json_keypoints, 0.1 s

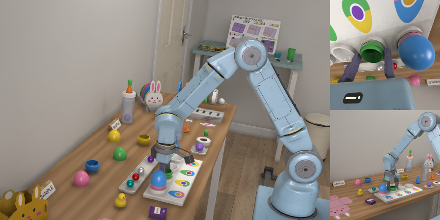R 500 121 45, 0 0 -100, 2 100 0, 57. Base. Camera 210 1391 750, 22 -91 -34, -96 -27 10
{"arm": {"points": [499.7, 121.0, 165.2, 499.0, 82.2, 45.3, 500.9, 159.1, 45.1]}, "base": [0.0, 0.0, 0.000]}

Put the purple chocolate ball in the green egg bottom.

{"arm": {"points": [500.1, 122.4, 176.2, 499.4, 83.6, 56.3, 501.4, 160.5, 56.1]}, "base": [0.0, -0.2, 0.000]}
